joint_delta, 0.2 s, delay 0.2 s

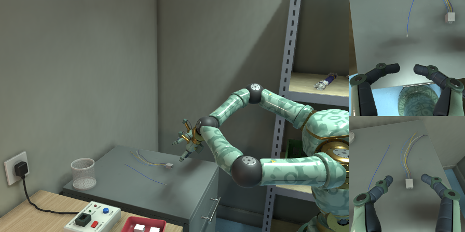R joints 124 28 -125 91 49 -60 -171, 611 -146 133, 79 -23 -58, -28 -96 0, 35, tips 0 -23 97, 0 23 96. L joints 101 22 -79 85 -113 78 -46, 556 9 136, 47 -17 -87, -33 -95 0, 14, tips 0 13 85, 0 -13 85. Torso joints 180. Camera 379 1049 689, 19 -92 -34, -98 -20 1

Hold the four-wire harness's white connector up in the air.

R514517524523492476493501t500499499i500500500 L514507514525495518511501t500500500i500500500 T467
